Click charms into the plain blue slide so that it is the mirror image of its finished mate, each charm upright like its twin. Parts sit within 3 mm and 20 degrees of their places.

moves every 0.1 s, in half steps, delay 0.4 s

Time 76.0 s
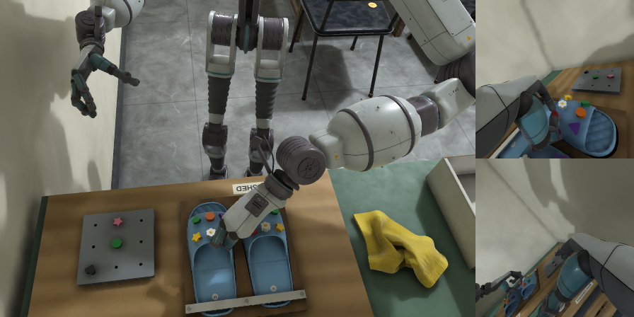C556 R423680421574525438438491422119t521486652i530630654m506630655e438666581 L500699329469595491556526579005t524462633i527428636m509445579e636638401

Lt500501500i500499500
hold
Lt500502500i500499500
Lt500502500i500498500
Lt500505500i499496500
Li499495500
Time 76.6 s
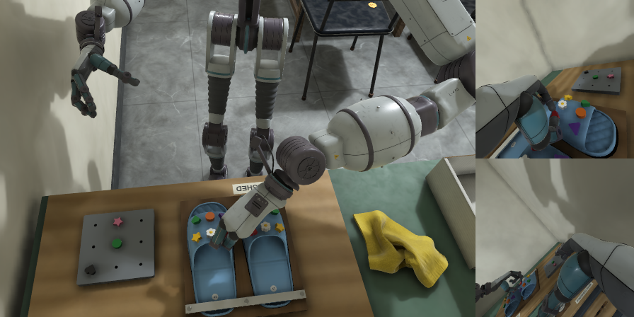C556 R423680421574525438438491422119t521486652i530630654m506630655e438666581 L500699329469595491556526579006t524462632i527426636m509445579e636638400

Lt500501500
Li500496500
L502494501t500497500
L508482503499500502500e512486501
L507474501493498505500m500501504
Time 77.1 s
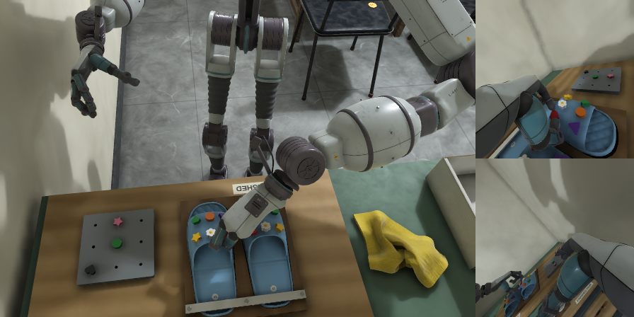C556 R423680421574525438438491422119t521486652i530630654m506630655e438666581 L500699329469595491556526579013t524467632i526423635m509445579e636639401

L502480497486496512500m500500507
L495492493481496518500t500499501i500501500m500499509
L493496489478494521500m500500508
L493498489481496518500m500501506
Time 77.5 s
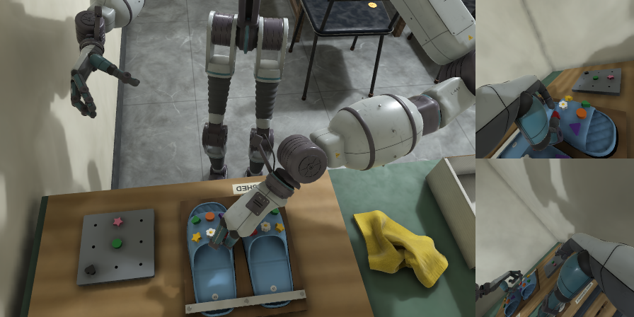C556 R423680421574525438438491422119t521486652i530630654m506630655e438666581 L501697330469594490555527579011t524464632i526420635m509445579e637638401

L492506494486496512500m500501505
L492510494492498507500
L492516497
L494516495
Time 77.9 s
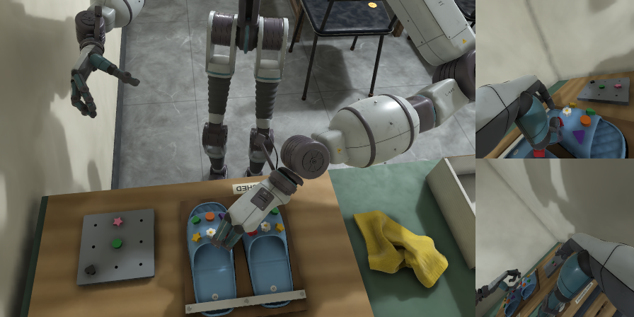C556 R423680421574525438438491422119t521486652i530630654m506630655e438666581 L500695328459588477549543576010t524463633i526421635m509445589e639645407

L491522495
L488528496
L487532494
L488532493t500504504
